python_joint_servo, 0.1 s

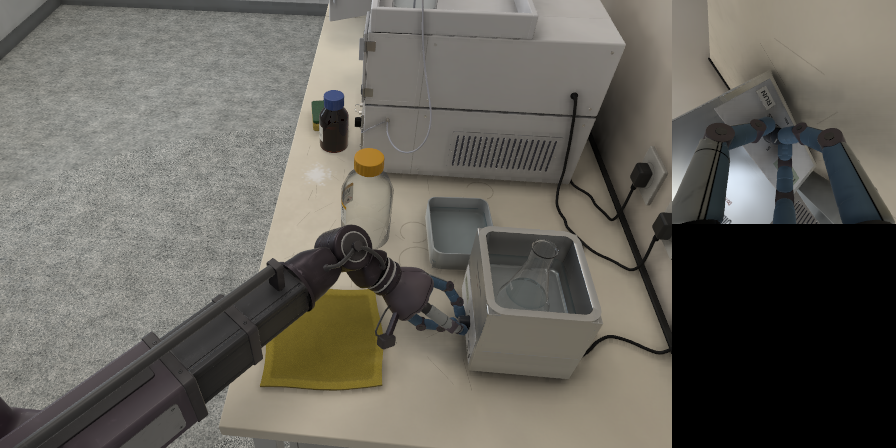R joints -51 78 75 -46 -63 -60, 616 450 41, 79 -5 -61, -32 82 -47, 11, tips 0 -20 145, 1 1 138, -16 11 146. Torso joints 612. Camera 466 -85 804, -7 70 -71, 100 10 0
arm.servo_j([-0.892, 0.078, 0.075, -0.808, -1.099, -1.050])
arm.gripper.move(0.011)
arm.move_thumb(0.000, -0.020, 0.145)
arm.move_index(0.001, 0.001, 0.138)
arm.move_middle(-0.016, 0.011, 0.146)
torso.move(0.612)

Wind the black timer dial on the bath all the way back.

arm.servo_j([-0.931, 0.104, 0.101, -0.896, -1.351, -1.348])
arm.gripper.move(0.000)
arm.move_thumb(0.000, -0.001, 0.135)
arm.move_index(-0.008, -0.004, 0.133)
arm.move_middle(0.012, -0.008, 0.126)
